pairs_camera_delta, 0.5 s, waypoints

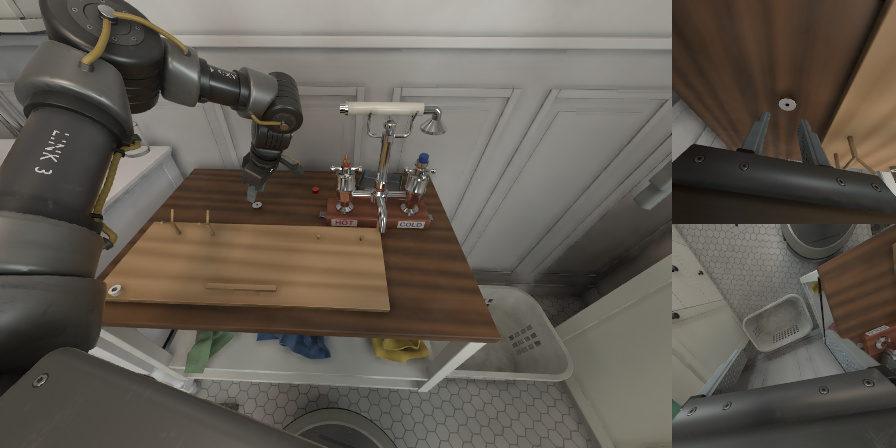R 462 -22 292, 0 71 70, -96 -19 20, 110. L -226 -89 664, -41 54 73, -28 69 -67, 40. Base. Head 16 44. Camera 459, 0 -72 -70

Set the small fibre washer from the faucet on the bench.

R: position x=+0 y=+0 z=+0 | L: position x=+40 y=-62 z=-68 rotation rx=-2.5 ry=+14.1 rz=-22.7 | base forward=+0 left=+0 turn_left=+0.0
